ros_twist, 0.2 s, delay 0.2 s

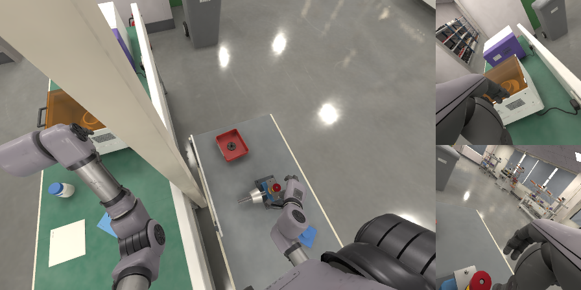R 188 -351 182, 17 -18 -97, 46 -85 24, 47, tips 16 16 124, 23 78 125, 5 78 125, -11 40 66, -27 37 59. L 608 215 429, 0 0 -100, -100 0 0, 96, tips 15 12 123, 26 -105 124, 5 -106 125, -16 -106 122, -40 -102 103. Base. Head -30 66. Camera 212 -30 945, 35 -20 -91, -50 -87 0

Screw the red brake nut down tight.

right_twist: {linear: {x: -0.069, y: -0.038, z: 0.039}, angular: {x: -0.37, y: -0.32, z: 0.45}}
right_gripper: {position: 0.047}
right_thumb: {thumb_x: 0.000, thumb_y: 0.000, thumb_z: 0.000}
right_index: {index_x: 0.000, index_y: 0.000, index_z: 0.000}
right_middle: {middle_x: 0.000, middle_y: 0.000, middle_z: 0.000}
right_ring: {ring_x: 0.000, ring_y: 0.000, ring_z: 0.000}
right_little: {little_x: 0.000, little_y: 0.000, little_z: 0.000}
left_twist: {linear: {x: 0.000, y: 0.000, z: 0.000}, angular: {x: 0.00, y: 0.00, z: 0.00}}
left_gripper: {position: 0.096}
left_thumb: {thumb_x: 0.000, thumb_y: 0.000, thumb_z: 0.000}
left_index: {index_x: 0.000, index_y: 0.000, index_z: 0.000}
left_middle: {middle_x: 0.000, middle_y: 0.000, middle_z: 0.000}
left_ring: {ring_x: 0.000, ring_y: 0.000, ring_z: 0.000}
left_little: {little_x: 0.000, little_y: 0.000, little_z: 0.000}
cmd_vel: {linear: {x: 0.000, y: 0.000}, angular: {z: 0.00}}
head: {pan: 0.00, tilt: 0.00}
